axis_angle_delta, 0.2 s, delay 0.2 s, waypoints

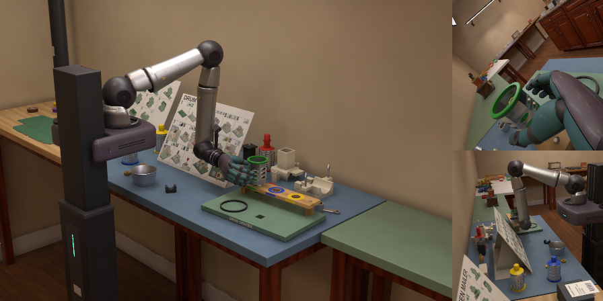R 364 -339 1002, 53 -83 -18, -84 -55 1, 81, tips 15 -2 125, 22 95 126, 4 95 125, -13 95 122, -27 96 107. Base. Camera -1103 -1706 1759, 66 68 -32, 72 -70 0

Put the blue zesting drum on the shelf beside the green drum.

position: -0.9 3.0 1.5; rotation: -0.64 -0.25 0.73 0.1; gripper: 8.2; thumb: 0.0 0.0 0.0; index: 0.0 0.0 0.0; middle: 0.0 0.0 0.0; ring: 0.0 0.0 0.0; little: 0.0 0.0 0.0
base: 0.1 0.0 0.0
